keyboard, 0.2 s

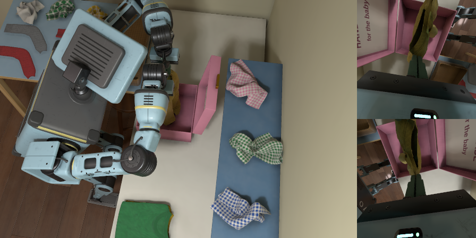R -74 1315 739, 10 99 9, 99 -8 -13, 2. L -56 1318 867, 8 99 -11, -98 10 15, 2. Base. Camera 2399, -1 90 44, 100 1 0

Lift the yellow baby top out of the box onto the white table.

R> d3 r15 l1 x1 L> d4 r16 l1 x1
